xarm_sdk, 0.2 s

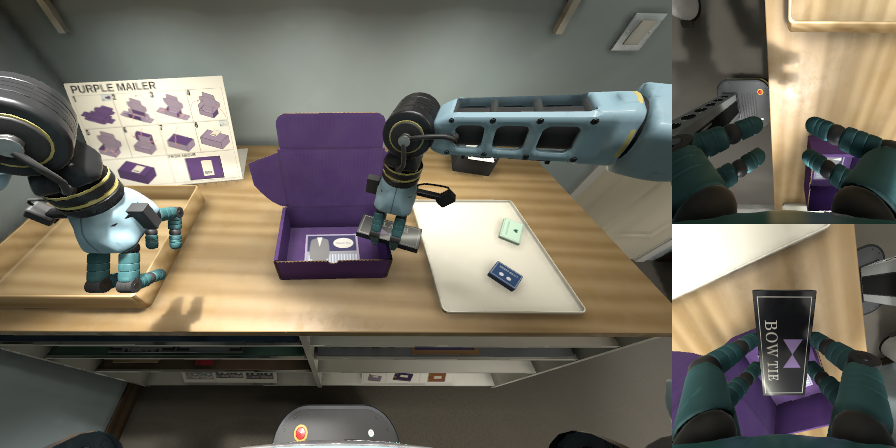R 448 -105 131, 0 -1 -100, -94 35 -1, 48, tips 19 -32 130, 19 32 131, -19 32 131, -19 -32 131. L 330 269 191, 0 0 -100, 100 0 0, 36, tips 19 26 111, 19 -26 111, -19 -26 111, -19 26 111. Base. Head 0 49. Camera 132 1 511, 66 0 -75, 0 -100 0
right.set_servo_cartesian([448.3, -105.5, 131.1, -179.7, -0.5, -110.3])
right.set_gripper_position(365)
right.move_thumb(18.6, -31.7, 130.4)
right.move_index(18.6, 32.5, 131.0)
right.move_middle(-18.6, 32.0, 131.0)
right.move_ring(-18.6, -32.2, 130.6)
left.set_servo_cartesian([329.8, 269.2, 191.4, -179.8, 0.1, 89.7])
left.set_gripper_position(278)
left.move_thumb(18.6, 26.4, 110.7)
left.move_index(18.6, -26.3, 110.6)
left.move_middle(-18.6, -26.4, 110.9)
left.move_ring(-18.6, 26.1, 110.5)
base.move(0.0, 0.0, 0.0)
head.move(0.0, 48.7)

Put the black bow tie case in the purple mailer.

right.set_servo_cartesian([459.9, -28.5, 124.4, -180.0, 0.1, -94.8])
right.set_gripper_position(254)
right.move_thumb(18.6, -15.8, 126.4)
right.move_index(18.6, 6.2, 123.4)
right.move_middle(-18.6, 6.8, 123.4)
right.move_ring(-18.6, -7.2, 123.4)
left.set_servo_cartesian([329.6, 269.6, 191.3, -179.8, 0.2, 89.7])
left.move_thumb(18.6, 26.9, 110.7)
left.move_index(18.6, -27.0, 111.1)
left.move_middle(-18.6, -27.1, 111.1)
left.move_ring(-18.6, 25.6, 110.2)
head.move(-0.1, 48.5)
